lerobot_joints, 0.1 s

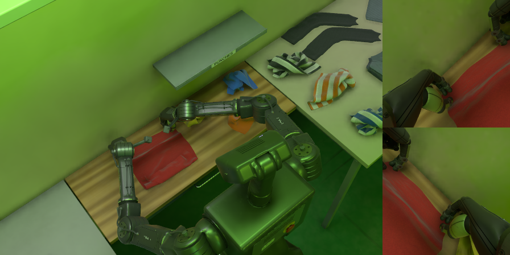R joints 68 23 -84 71 45 -54 49, 624 -87 815, -1 0 -100, 98 18 -1, 5, tips 15 36 125, 24 56 126, 6 57 126, -10 40 66, -22 39 60. L joints 48 18 -43 70 29 -65 22, 633 129 816, -1 -1 -100, -98 18 1, 9, tips 15 -33 124, 24 -58 126, 6 -57 125, -10 -40 66, -21 -39 60. Torso joints 416. Base. Camera -325 439 2433, 46 -31 -83, -62 -78 -5
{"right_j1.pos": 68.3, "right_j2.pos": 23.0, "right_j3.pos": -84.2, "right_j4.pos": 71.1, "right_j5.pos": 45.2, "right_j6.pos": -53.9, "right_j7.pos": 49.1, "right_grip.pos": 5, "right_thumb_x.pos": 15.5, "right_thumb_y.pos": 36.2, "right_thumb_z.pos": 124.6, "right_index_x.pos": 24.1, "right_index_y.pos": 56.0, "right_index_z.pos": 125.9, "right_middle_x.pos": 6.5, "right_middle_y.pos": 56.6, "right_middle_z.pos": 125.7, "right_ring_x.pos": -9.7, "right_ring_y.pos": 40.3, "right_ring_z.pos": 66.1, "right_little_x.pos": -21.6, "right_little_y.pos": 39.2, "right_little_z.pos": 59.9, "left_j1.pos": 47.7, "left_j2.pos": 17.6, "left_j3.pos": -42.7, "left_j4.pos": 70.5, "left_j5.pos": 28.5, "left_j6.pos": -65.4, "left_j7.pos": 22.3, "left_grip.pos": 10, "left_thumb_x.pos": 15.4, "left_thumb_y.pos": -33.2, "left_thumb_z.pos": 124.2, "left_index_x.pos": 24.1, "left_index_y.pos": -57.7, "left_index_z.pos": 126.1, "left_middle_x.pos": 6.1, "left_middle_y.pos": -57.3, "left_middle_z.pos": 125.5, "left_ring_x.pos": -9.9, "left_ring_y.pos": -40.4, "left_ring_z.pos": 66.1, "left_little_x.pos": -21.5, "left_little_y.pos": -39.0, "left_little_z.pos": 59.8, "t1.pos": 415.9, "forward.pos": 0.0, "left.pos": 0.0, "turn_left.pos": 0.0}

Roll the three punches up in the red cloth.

{"right_j1.pos": 68.0, "right_j2.pos": 23.3, "right_j3.pos": -84.4, "right_j4.pos": 71.8, "right_j5.pos": 45.1, "right_j6.pos": -54.4, "right_j7.pos": 49.3, "right_grip.pos": 0, "right_thumb_x.pos": 15.5, "right_thumb_y.pos": 41.2, "right_thumb_z.pos": 124.6, "right_index_x.pos": 24.0, "right_index_y.pos": 49.2, "right_index_z.pos": 125.5, "right_middle_x.pos": 6.5, "right_middle_y.pos": 50.7, "right_middle_z.pos": 125.7, "right_ring_x.pos": -9.7, "right_ring_y.pos": 40.4, "right_ring_z.pos": 66.2, "right_little_x.pos": -21.4, "right_little_y.pos": 39.2, "right_little_z.pos": 60.0, "left_j1.pos": 47.3, "left_j2.pos": 17.9, "left_j3.pos": -42.8, "left_j4.pos": 71.0, "left_j5.pos": 28.4, "left_j6.pos": -65.8, "left_j7.pos": 22.5, "left_grip.pos": 1, "left_thumb_x.pos": 15.4, "left_thumb_y.pos": -37.1, "left_thumb_z.pos": 124.2, "left_index_x.pos": 24.1, "left_index_y.pos": -50.7, "left_index_z.pos": 125.1, "left_middle_x.pos": 6.1, "left_middle_y.pos": -52.3, "left_middle_z.pos": 125.5, "left_ring_x.pos": -9.9, "left_ring_y.pos": -40.4, "left_ring_z.pos": 66.2, "left_little_x.pos": -21.3, "left_little_y.pos": -39.1, "left_little_z.pos": 59.9, "t1.pos": 415.8, "forward.pos": 0.0, "left.pos": 0.0, "turn_left.pos": 0.0}
